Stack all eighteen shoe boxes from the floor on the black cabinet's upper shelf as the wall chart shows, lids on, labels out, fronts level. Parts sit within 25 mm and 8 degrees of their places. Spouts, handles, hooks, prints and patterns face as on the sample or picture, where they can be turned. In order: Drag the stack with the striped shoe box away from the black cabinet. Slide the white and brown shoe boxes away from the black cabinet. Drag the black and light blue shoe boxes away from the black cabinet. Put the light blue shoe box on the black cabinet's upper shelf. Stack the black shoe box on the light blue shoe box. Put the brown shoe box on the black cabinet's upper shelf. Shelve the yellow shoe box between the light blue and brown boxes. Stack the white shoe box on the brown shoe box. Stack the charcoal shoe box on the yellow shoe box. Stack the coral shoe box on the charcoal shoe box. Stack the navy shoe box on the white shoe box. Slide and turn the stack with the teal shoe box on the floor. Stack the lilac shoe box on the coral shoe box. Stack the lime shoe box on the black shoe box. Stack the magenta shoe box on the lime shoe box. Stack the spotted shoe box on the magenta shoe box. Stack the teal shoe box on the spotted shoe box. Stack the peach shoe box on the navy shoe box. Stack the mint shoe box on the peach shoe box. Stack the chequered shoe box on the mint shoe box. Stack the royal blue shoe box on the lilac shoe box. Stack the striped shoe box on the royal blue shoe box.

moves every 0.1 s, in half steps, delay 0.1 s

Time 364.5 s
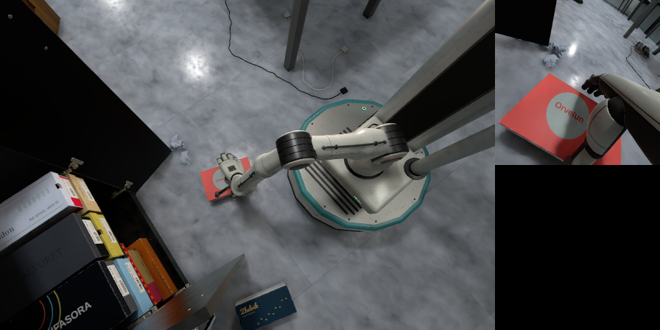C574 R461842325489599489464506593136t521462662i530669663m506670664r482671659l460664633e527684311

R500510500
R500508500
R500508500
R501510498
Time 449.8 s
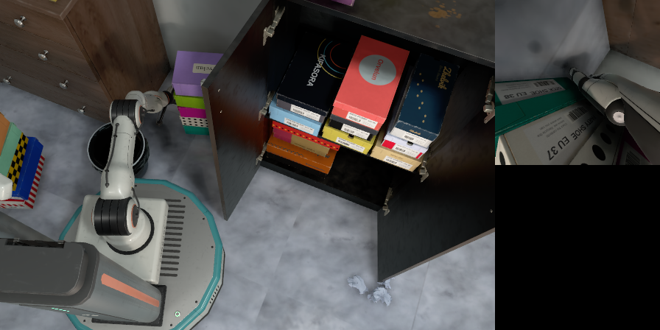C567 R441942520591540512469546583000t592636613i533614649m506620657r481611650l455597630e395814426

R486498478488488502500
R489498479488488502500i500500501
R489500479488490502500
R489498479488490502500
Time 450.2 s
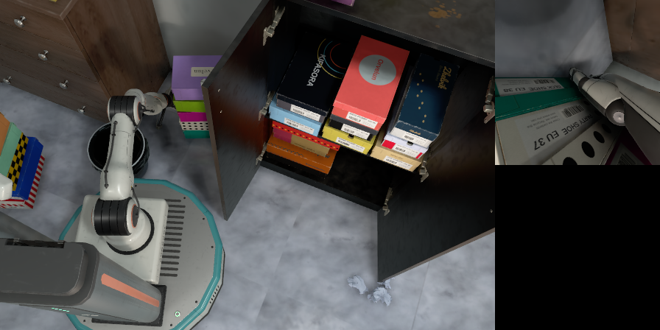C567 R437943516589543516461553575000t592636613i533614649m506620657r481611650l455597630e395808426

R488500477487490500500
R488498477488490499500
R489498479491490500500
R491500478492490502500i500500499
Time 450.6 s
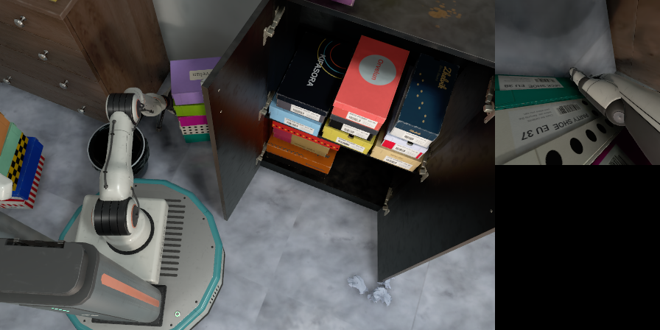C567 R435943511587544520455559567000t592636613i533614650m506620657r481611650l455597630e395803426

R492500477494490501500
R492500475496490500500
R492498477497490499500
R492498477499490498500
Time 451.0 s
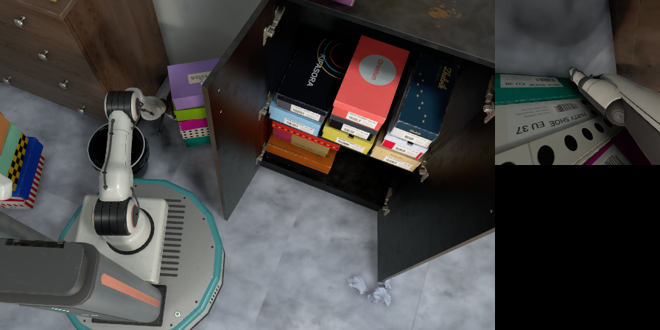C567 R432943507585546525449562560000t592636613i533614649m506620657r481611650l455597630e395799425

R494498476499490498500
R493498474500490500500i500499500
R493498474500490500500
R494500476498492501500
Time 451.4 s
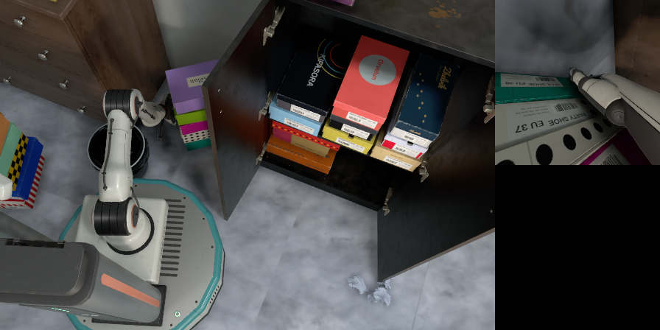C567 R431943502583545531445562556000t592636613i533615649m506620657r481611650l455597630e396796424

R496500479498492501500
R496498484500492500500
R496498484500494500500
R498500488500496500500
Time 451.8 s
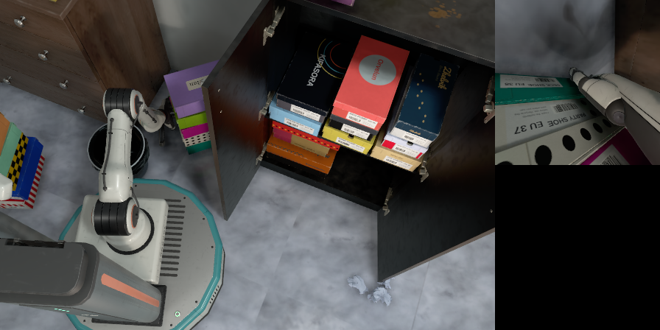C567 R429943498581546537441562552000t592636613i533614649m506620657r481611650l455597630e397793424

R499500494
hold
Ri501499500
R501498497
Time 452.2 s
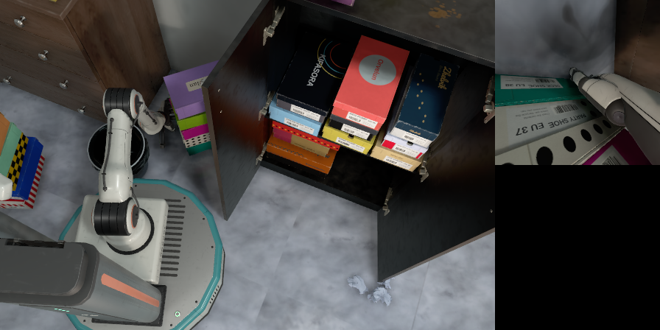C567 R429943496580546538440562551000t592636613i532614649m506620657r481611650l455597630e397793424

hold
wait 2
R501498502 B499500500
R503498505 B497501500
R504498507 B496502500
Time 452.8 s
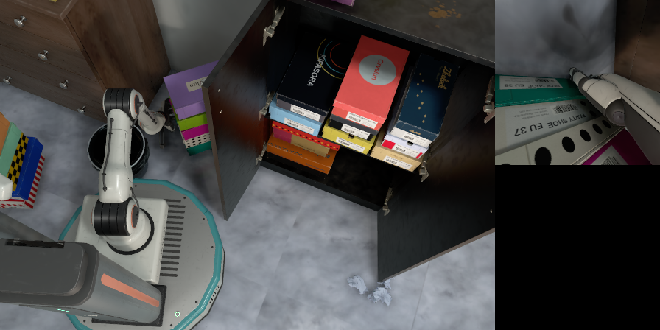C567 R429943496580546538440562551000t592636613i533614649m506620657r481611650l455597630e397793423

R506498511 B494502500
R507500514 B493502500
R508498516 B491503500
R507498519i499500500 B490504500
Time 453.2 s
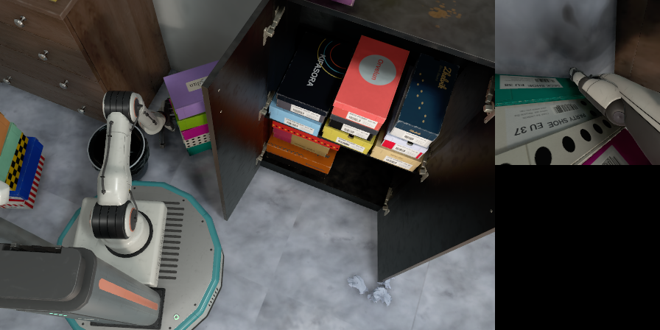C567 R429943496580546538441562551000t592636613i533614649m506620657r481611650l455597630e397794421

R509498522 B489505500
R511498526500498500500 B488505500
R511498526 B487505500
R512496528 B486505500
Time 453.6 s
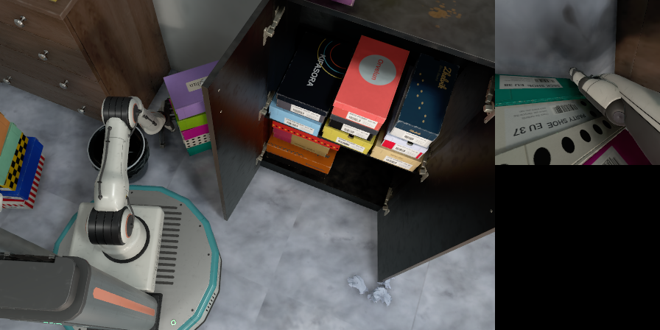C567 R429943497580546538440563550000t592636613i532614649m506620657r481611650l455597630e396795417

R511498530 B485505500
R511498530 B485505500
R513498529 B484506500
R513496529 B484506500
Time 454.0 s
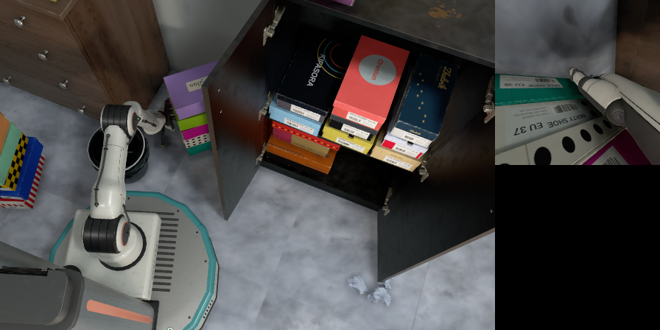C567 R429943497580546538440563550000t592636613i532614649m506620657r481611650l455597630e395798411

R510498528 B485505500
R511498530i501500500 B486505500
R512498528 B486505500
R511498526 B487505500
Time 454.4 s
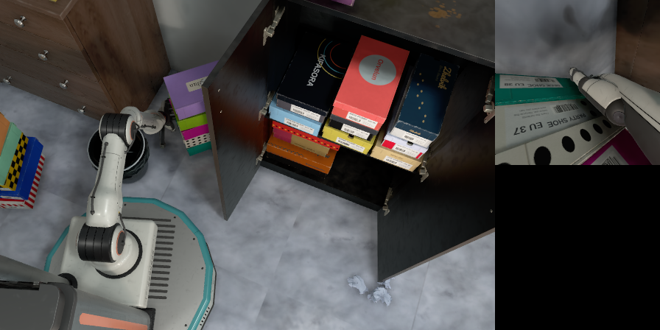C567 R429943497580546538440563550000t592636613i533614649m506620657r481611650l455597630e394802405

R510496524 B487505500
R509496522 B489505500
R508498520 B490504500
R507500517 B491503500
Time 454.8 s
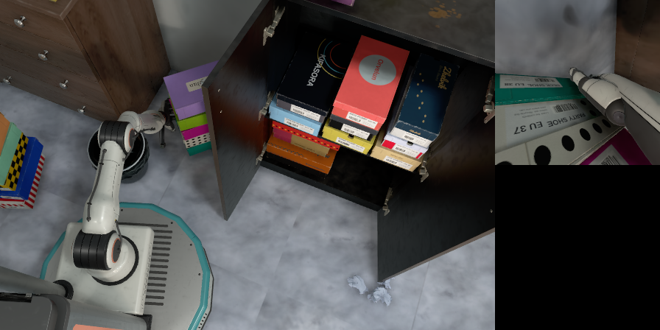C567 R429943497580546538440563550000t592636613i533615649m506620657r481611650l455597630e393805400

R506496515 B492502500
R504496512i500499500 B494502501
R504498507 B496502500
R502500504
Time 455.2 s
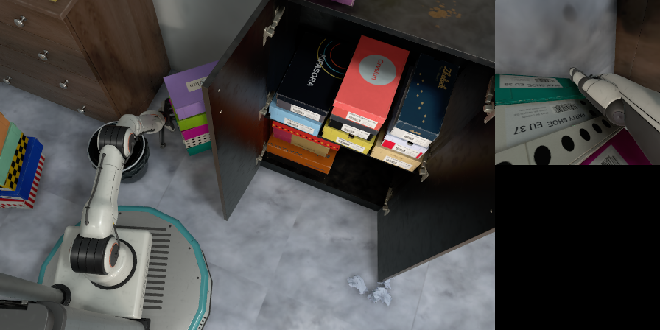C567 R429943496580546538440562550000t592636613i533614649m506620657r481611650l455597630e392807397

Ri499499499
R500498500
hold
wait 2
R501498497i501500501
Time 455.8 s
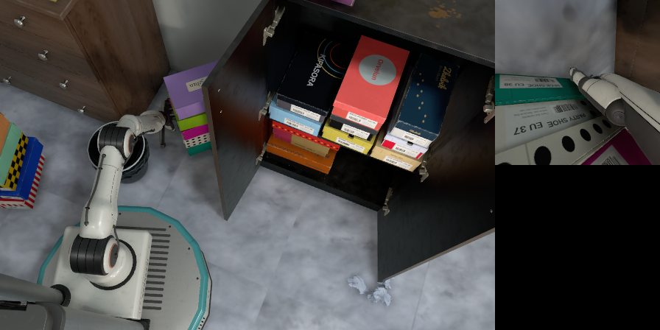C567 R429943497580546538440562550000t592636613i532614648m506620657r481611650l455597630e392807397

R500498496500498500500
R498498492
R499498489500496500500
R499500485500494500500
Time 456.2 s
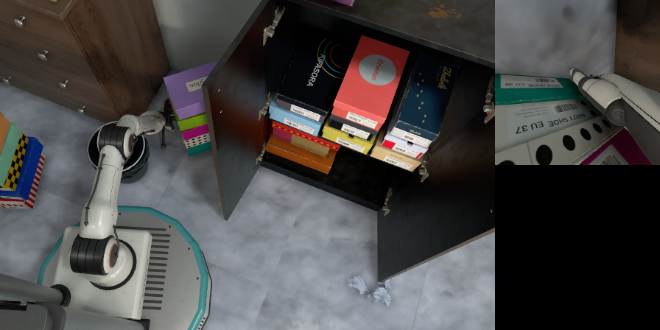C567 R429943496580546539440562550000t592636613i533614649m506620657r481611650l455597630e392807397

R500498482502494499500
R502498481502494499500
R501498479500492500500i500500499
R501498477499490498500
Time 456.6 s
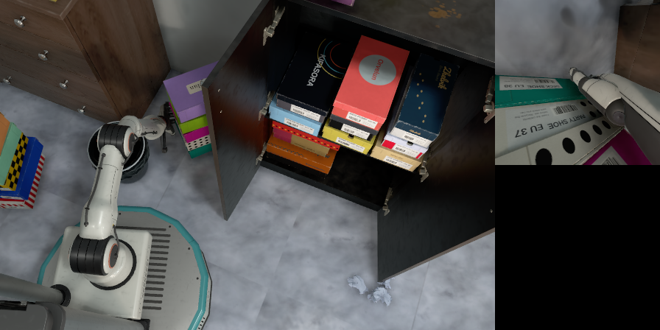C567 R428943492578545544437562547000t592636613i533614649m506620657r481611650l455597630e393804396

R501498475499488498500
R500498473500488500500
R500498470500488500500
R500498470500488500500i500499500
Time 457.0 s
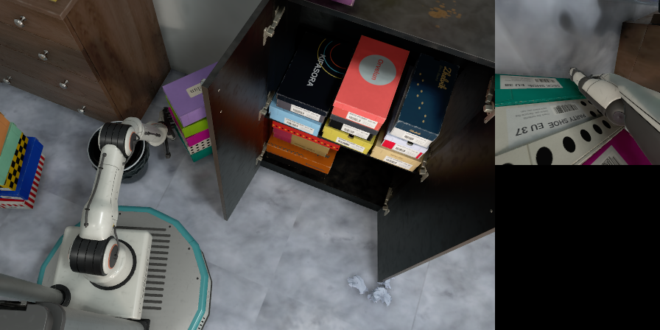C567 R428943487574545550434562541000t592636613i533614649m506620657r481611650l455597630e395800395

R501498472500488500500
R503500471500488500500
R504498473500488500500
R505500470498488501500
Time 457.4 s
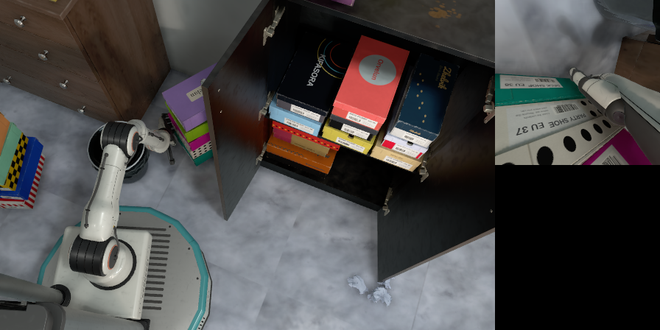C567 R428943481569545557430562535000t592636613i533614649m506620657r481611650l455597630e398796394

R505500470497488499500
R506498472499488498500
R506498472500488500500
R506498472500488500500
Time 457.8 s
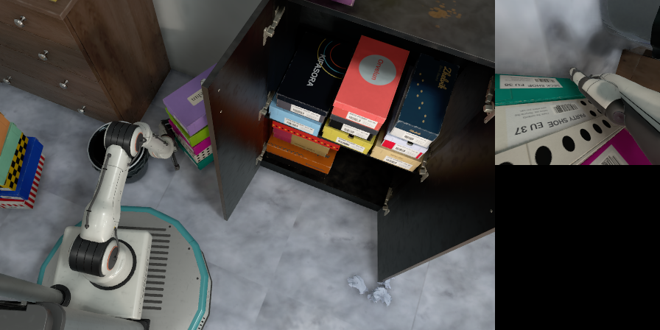C567 R428943475563546563427562528000t592636613i533614649m506620657r481611650l455597630e402793393

R509500473500488500500
R509500473500488500500
R509498473500488500500
R509498473500488500500i500500501
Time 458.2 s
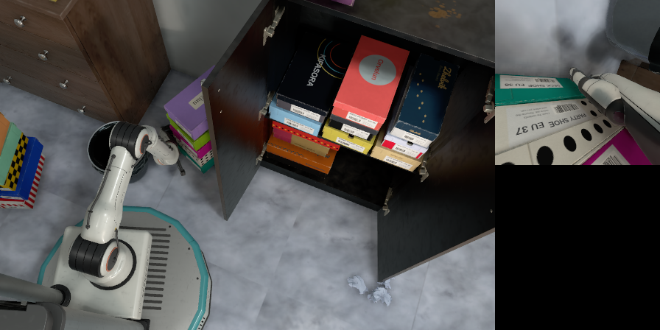C567 R429943469557546568424562521000t592636613i533614649m506620657r481611650l455597630e407792391

R509498473500488500500
R510500472499488498500
R511500474499488498500
R511500474500488500500i500499499
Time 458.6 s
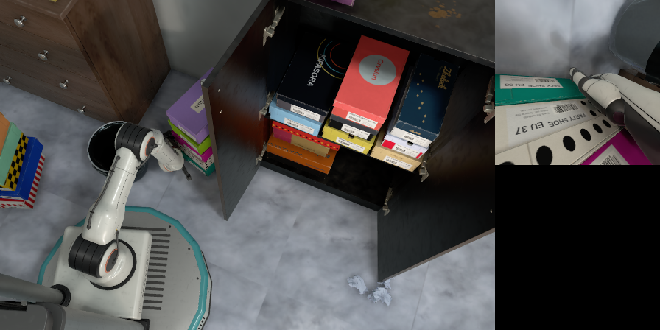C567 R431943464550546573423562514000t592636613i533615650m506620657r481611650l455597630e412790389

R513498473500488500500
R512498476500488500500
R511498478502490499500
R510498481502490499500
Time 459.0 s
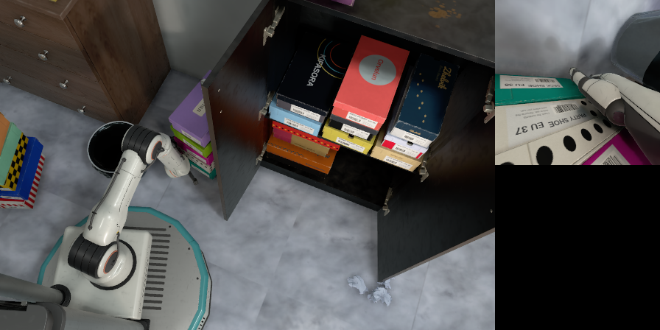C567 R433943458543546578422562507000t592636613i533614649m506620657r481611650l455597630e418789387

R508500480500492500500i501499500
R507498487500494500500
R506498490500496500500
hold
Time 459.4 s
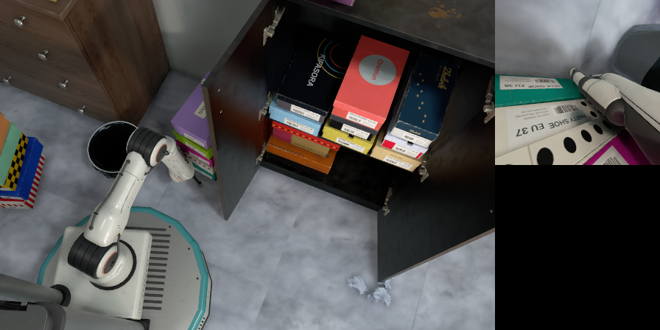C567 R434943455539546580421562503000t592636613i533614649m506620657r481611650l455597630e422789385

hold
hold
R496496502i499499499
R495496503
R489494501i499500500
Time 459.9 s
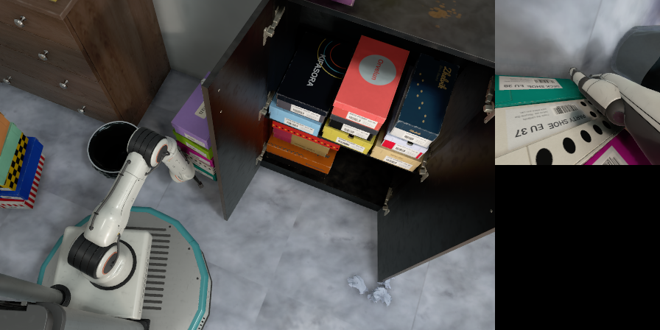C567 R434943455539546580421562503000t592636613i533614649m506620657r481611650l455597630e422789385

R484490495
R480484483i500501501
R479482473
R478480466
